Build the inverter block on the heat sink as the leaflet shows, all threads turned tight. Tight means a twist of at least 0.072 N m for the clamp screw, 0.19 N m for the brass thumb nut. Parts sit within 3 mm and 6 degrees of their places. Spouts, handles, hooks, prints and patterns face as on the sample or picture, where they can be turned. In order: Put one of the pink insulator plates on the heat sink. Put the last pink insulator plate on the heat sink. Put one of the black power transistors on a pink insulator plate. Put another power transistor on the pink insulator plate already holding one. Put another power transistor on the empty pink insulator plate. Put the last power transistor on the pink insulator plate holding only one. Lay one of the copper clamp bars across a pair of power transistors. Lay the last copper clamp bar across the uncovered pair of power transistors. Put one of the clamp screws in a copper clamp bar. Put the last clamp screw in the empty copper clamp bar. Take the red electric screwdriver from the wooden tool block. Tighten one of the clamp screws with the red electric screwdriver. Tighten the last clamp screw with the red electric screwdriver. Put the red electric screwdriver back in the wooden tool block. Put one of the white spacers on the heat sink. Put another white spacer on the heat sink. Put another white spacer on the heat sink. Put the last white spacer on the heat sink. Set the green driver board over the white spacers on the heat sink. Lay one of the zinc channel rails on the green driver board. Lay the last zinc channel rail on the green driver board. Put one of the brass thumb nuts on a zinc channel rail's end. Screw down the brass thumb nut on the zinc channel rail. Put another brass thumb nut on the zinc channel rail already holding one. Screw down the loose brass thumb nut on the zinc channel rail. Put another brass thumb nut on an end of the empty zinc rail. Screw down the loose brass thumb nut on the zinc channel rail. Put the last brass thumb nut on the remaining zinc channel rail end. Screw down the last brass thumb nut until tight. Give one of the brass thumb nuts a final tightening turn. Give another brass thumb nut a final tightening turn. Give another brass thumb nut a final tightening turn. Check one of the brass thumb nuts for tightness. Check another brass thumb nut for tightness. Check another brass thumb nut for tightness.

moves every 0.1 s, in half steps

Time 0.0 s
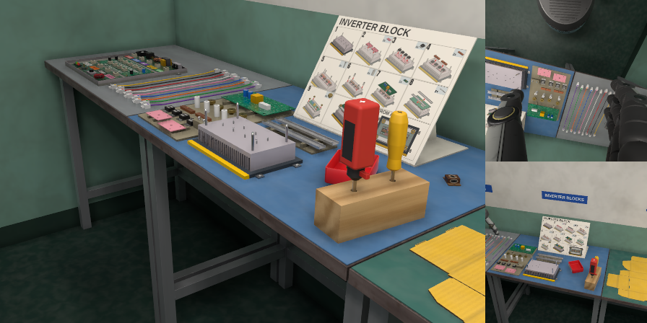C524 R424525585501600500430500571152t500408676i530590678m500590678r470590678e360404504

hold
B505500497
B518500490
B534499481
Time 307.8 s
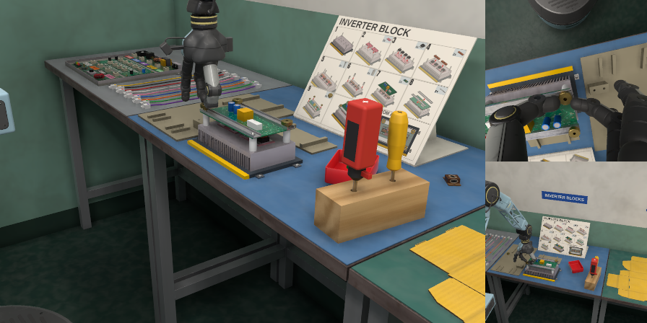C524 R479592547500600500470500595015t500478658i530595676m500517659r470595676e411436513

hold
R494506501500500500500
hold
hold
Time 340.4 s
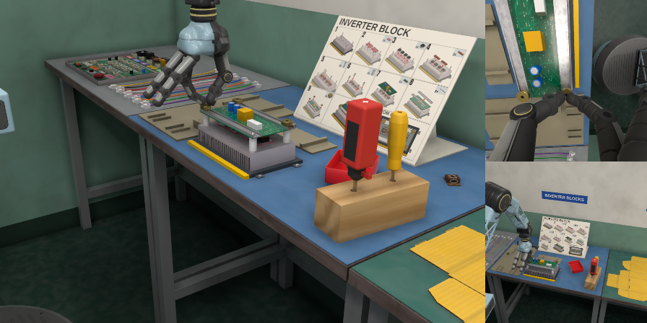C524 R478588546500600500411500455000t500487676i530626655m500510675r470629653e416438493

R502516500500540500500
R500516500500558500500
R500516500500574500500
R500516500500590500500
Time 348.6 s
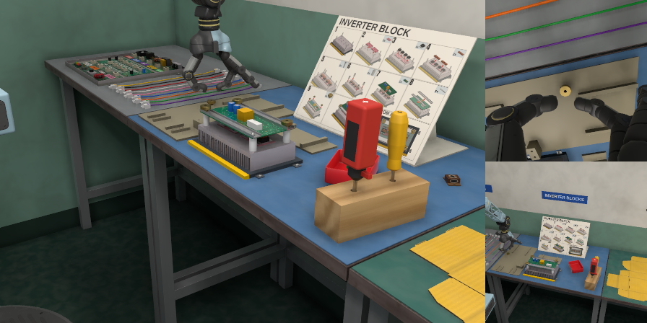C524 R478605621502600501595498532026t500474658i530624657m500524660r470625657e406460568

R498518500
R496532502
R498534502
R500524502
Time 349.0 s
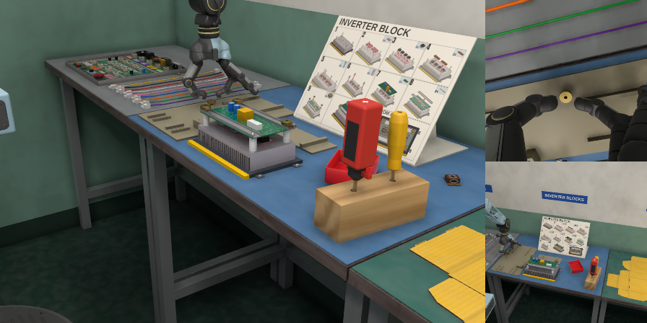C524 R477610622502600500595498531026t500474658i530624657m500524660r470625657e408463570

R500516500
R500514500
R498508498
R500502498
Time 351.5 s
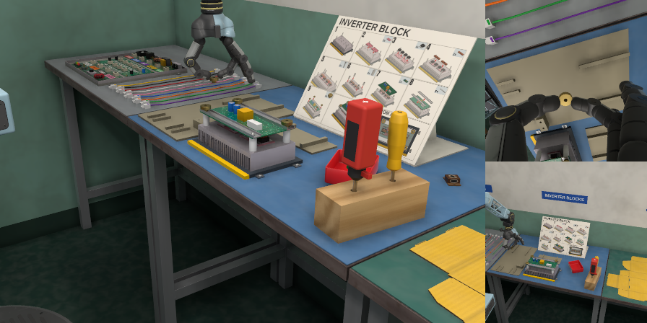C524 R481590605502600501597498526017t500478658i530602673m500518660r470597675e404450557

R522442411498510502500
R524462400498510502500
R526482394498512502500
R525494390498512502500
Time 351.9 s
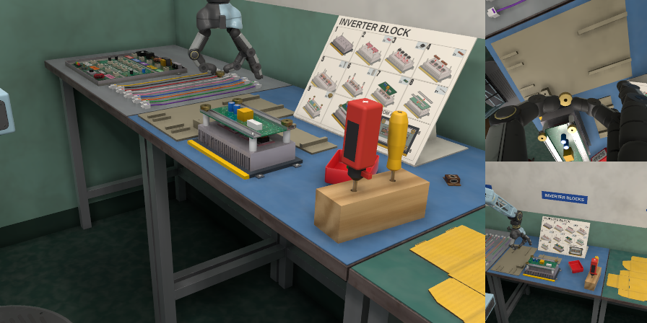C524 R485583587501600501598499519017t500478658i530600675m500518660r470596675e403443546

R525500390498512500500
R525502390500510500500
R525500390500510500500
R527498390498512500500e512492466
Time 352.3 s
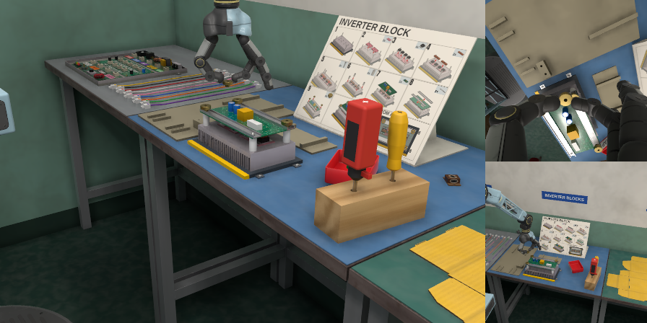C524 R492583560501600501600499510017t500478658i530600675m500518660r470596675e406440536

R525500390498512500500e513496470
R525500392500512500500
R525500390498512500500
R525498390498512500500
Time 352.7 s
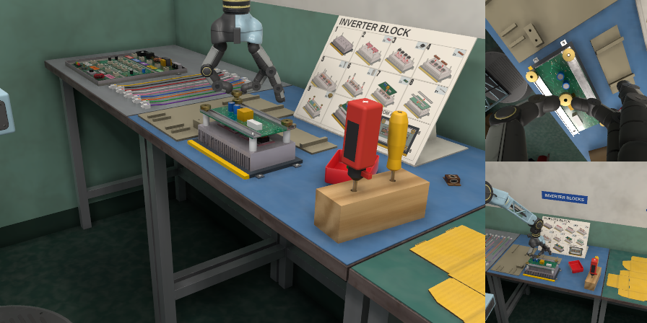C524 R498583536501600500600499501017t500478658i530600675m500518660r470596675e409439528

R525500392498510500500
R525500390500512500500
R524500396500512500500
R521500407498510500500
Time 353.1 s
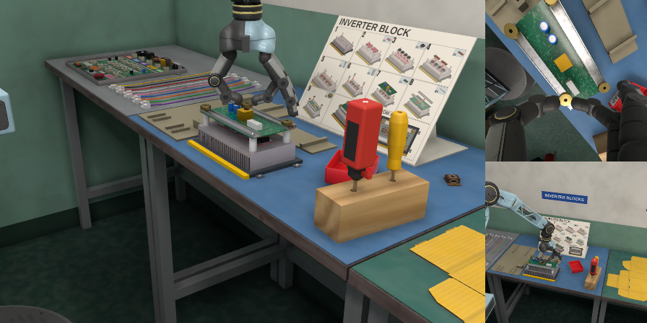C524 R503583514500600500600500492017t500478658i530600675m500518660r470596675e414440520

R516508432498506500500
R511516456500504500500
R506512479
hold
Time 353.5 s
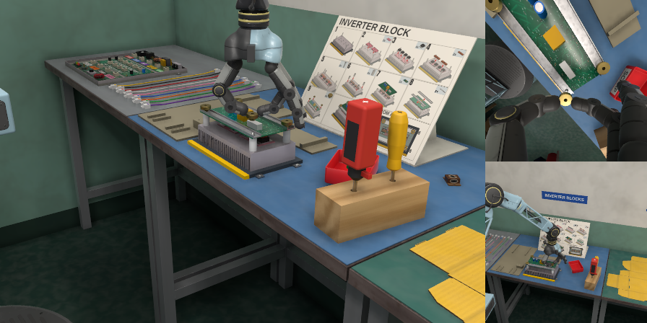C524 R505585505500600500599500490017t500478658i530600675m500518660r470596675e418441516

hold
hold
R500512498
R502524496
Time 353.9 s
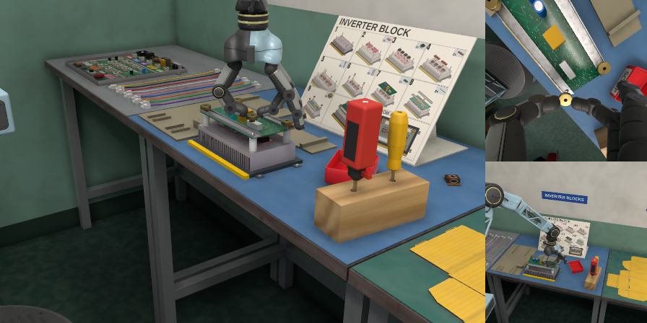C524 R505587505500600500599500490017t500478658i530600675m500518660r470596675e418442516

R503530496
R502526496
R500518500
R500512502
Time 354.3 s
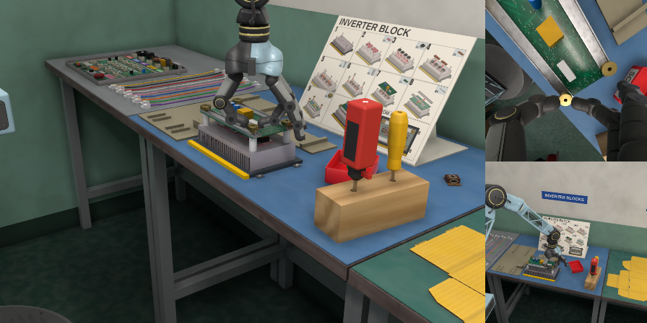C524 R506592505500600500599500490017t500478658i530600675m500518660r470596675e421444517

R500510500
R500508500500502500500
R500508500500516500500
R500508500500532500500
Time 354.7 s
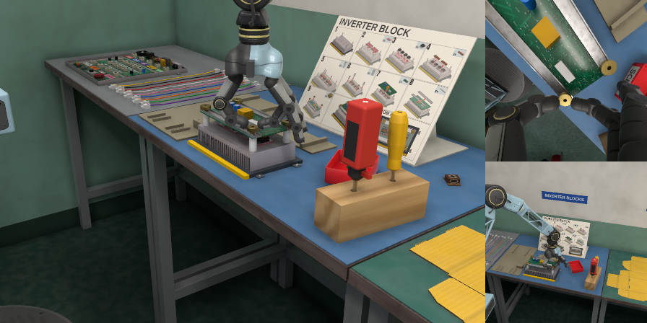C524 R506592505501600500598500482017t500477658i530600675m500518659r470596675e422445517

R500506498500550500500
R500506498500562500500
R500506500500566500500
R500506500498564500500
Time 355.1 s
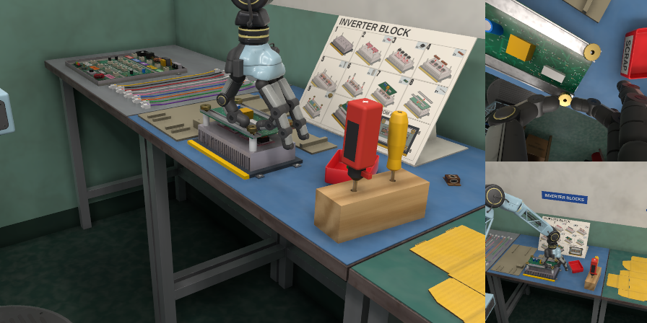C524 R505593505501600500581500442017t500477658i530600675m500518659r470596675e422446522

R502506500498556500500
R502506500500544500500
R502506502500524500500m500493498r500499501
hold
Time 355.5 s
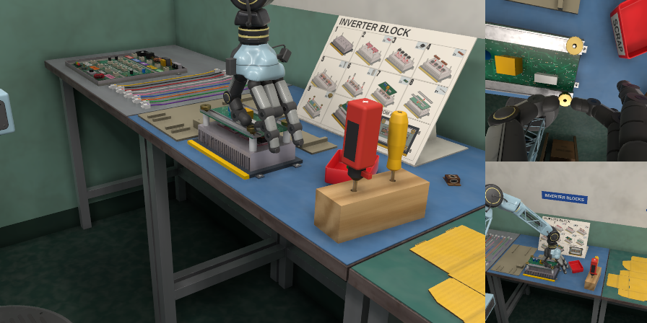C524 R505593505501600500564500423017t500477658i530600675m500518659r470596676e422447526

hold
R502500502
R502496502
R502496502
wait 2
Rt500503499m500497499
Rt500500499m500499500
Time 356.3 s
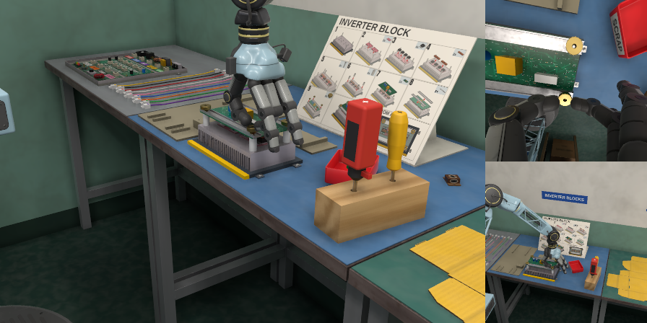C524 R505592505500600500564499423017t500477658i530600675m500517660r470595676e421447527

Rt500499500m500501500
hold
Rt500498500m500502500
R500500498500502500500t500496500i500511493m500505500r500513493
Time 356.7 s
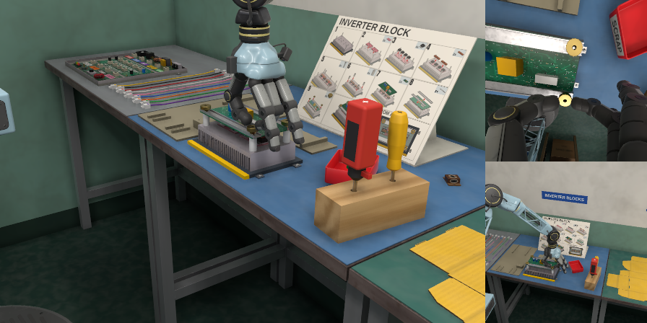C524 R506592505501600500564499423019t500476658i530600675m500518660r470595676e421447527

Rt500498500i500518488m500505500r500517491
Ri500519487r500520487
Ri500514490r500515489
Ri500508493r500512490
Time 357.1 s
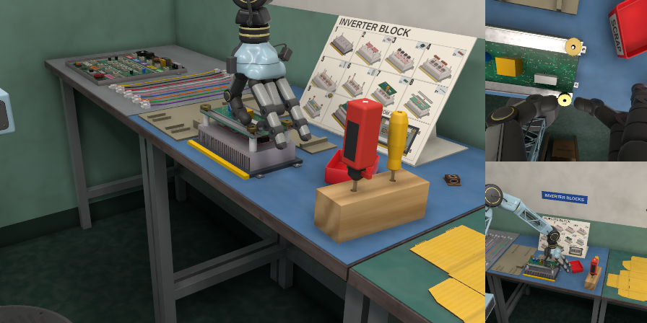C524 R506592505501600500563499422025t500474658i530620661m500523660r470616664e421447527

R500494500i500504496r500508493
R500486500i500504497r500505496
R498478500i500503497e489492505
R498474502i500504496
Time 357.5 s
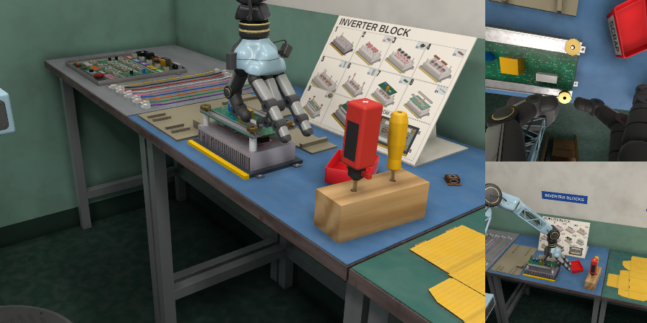C524 R506590505501600500563499422026t500474658i530622659m500523660r470624657e420446527

R498478504
R498488502
hold
R500500502
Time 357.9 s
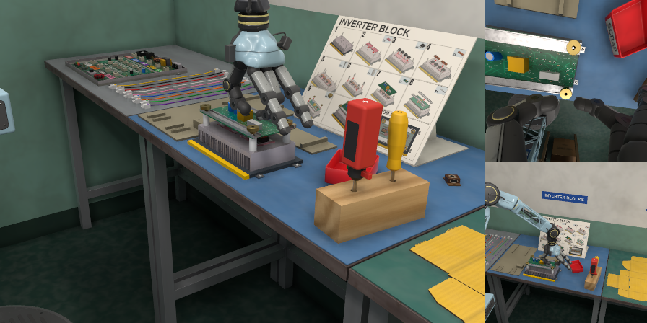C524 R505586505501600500563499422026t500474658i530625657m500523660r470624657e418444527

hold
Rt500502503i500501499m500498501r500502498
hold
Rt500502503m500498501
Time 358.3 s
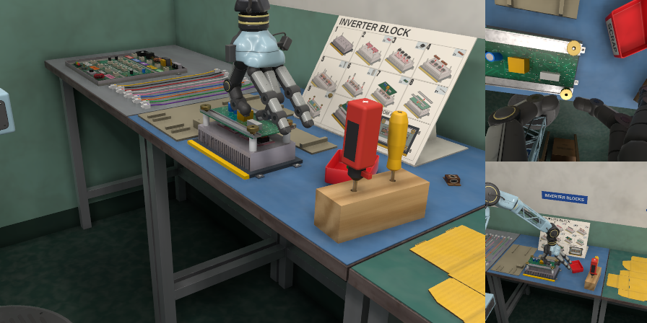C524 R505586505500600500563499422023t500475660i530625656m500522661r470626656e418444527

Rt500502503m500498501
Rt500502503m500498501
Rt500502503m500498501r500500501
Rt500502503m500498501
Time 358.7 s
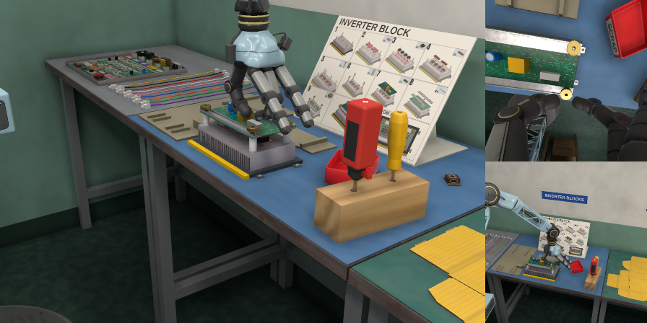C524 R505586505501600500563499422019t500477664i530626656m500520662r470627655e418444527

Rt500502503m500498501
R500500498t500502502m500498501r500502498
Rt500503502m500498501r500502498
Rt500504501m500498501
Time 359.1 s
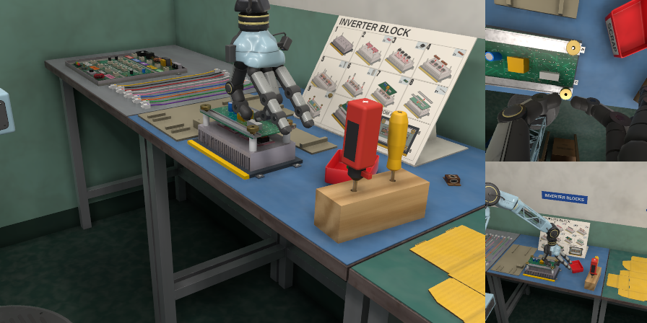C524 R505586505501600500563499422014t500480667i530626656m500518664r470627655e418444527

Rt500505500m500498501r500502498
Rt500505500m500498501r500502498
R500500500500490500500t500506500m500498501
R498500498500474502500t500506499m500498500r500502498
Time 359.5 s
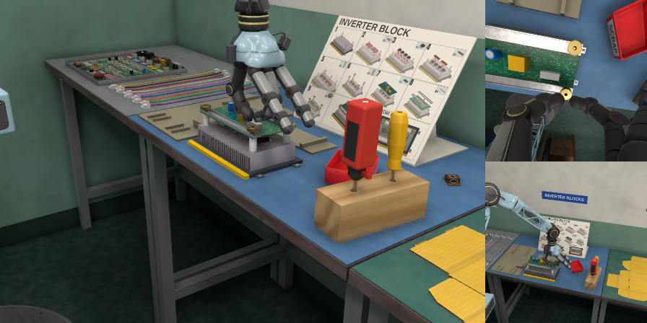C524 R505587505500600500567500426006t500486667i530626656m500515665r470628654e418444527

R498500498500458502500t500506499m500498501
R498500498500444500500t500506499m500498501
R498500500502430500500t500506499m500498501
R500500500502416500500t500505499m500498501
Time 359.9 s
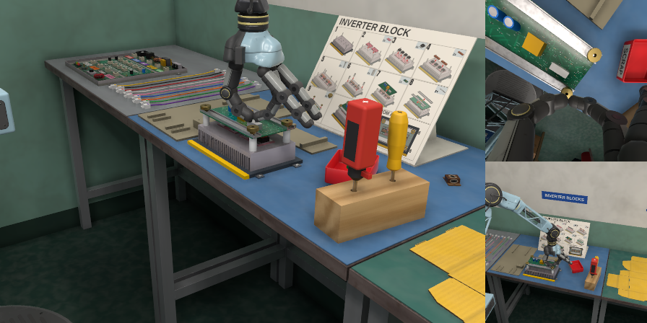C524 R505587505500600500593500463000t500492666i530626656m500514666r470629653e418443521

R500498498500408500500t500505499m500498501
R500498500500404500500
R498500502500404500500
R500500500502404500500t500503499m500498500
